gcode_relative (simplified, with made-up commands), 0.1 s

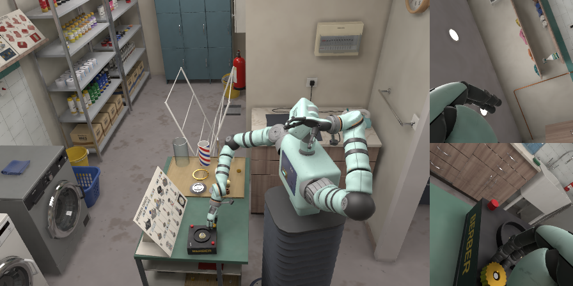R 420 -116 934, 0 0 -100, 67 74 0, 27, tips 13 19 105, 20 58 105, 6 58 105. L 154 257 1711, 81 55 -21, -58 69 -44, 81, tips 13 10 103, 18 -89 104, 3 -90 105. Base. Camera 545 1124 2340, -11 -81 -57, -98 17 -6

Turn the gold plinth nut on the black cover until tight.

T1 G91 G1 X-0.4 Y0.0 Z0.5 A0.0 B0.0 C-0.5 S10.9
T1 M100 (thumb) -0.1 -1.1 0.1
T1 M100 (middle) 0.0 0.9 -0.1
T2 G91 G1 X0.3 Y-0.2 Z0.0
